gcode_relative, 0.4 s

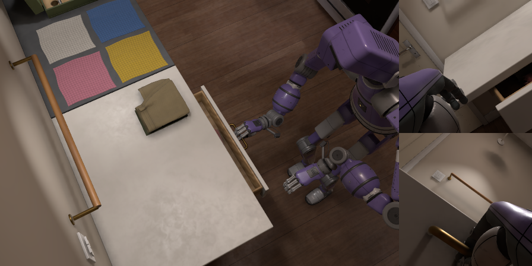R 475 -211 710, 89 1 -46, 46 1 89, 0, tips 13 39 123, 20 46 124, 5 46 122, -11 44 120. L 405 121 856, 28 -4 -96, -96 0 -28, 74, tips 15 -3 125, 21 -91 125, 4 -91 125, -13 -92 121. Base. Camera 989 415 2415, -20 -39 -90, -89 46 0

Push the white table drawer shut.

T1 G91 G1 X18.8 Y0.8 Z0.1 A0.2 B-0.4 C-0.2 S0.0
T2 G91 G1 X0.0 Y0.0 Z0.0 A0.0 B0.0 C0.0 S73.4
